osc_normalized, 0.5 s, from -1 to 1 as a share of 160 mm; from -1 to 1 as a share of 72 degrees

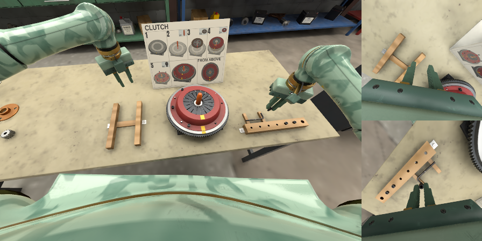R 438 -379 112, 0 0 -100, 38 93 0, 12. L 522 245 159, 1 0 -100, 62 -79 0, 30. Base. Camera 127 1 529, 49 1 -87, 2 -100 0

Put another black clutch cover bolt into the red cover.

[0.384, 0.744, 0.045, -0.002, -0.002, 0.000, 1.00, 0.000, 0.000, 0.000, 0.000, 0.000, 0.000, 0.45, 0.000, 0.000, 0.000]
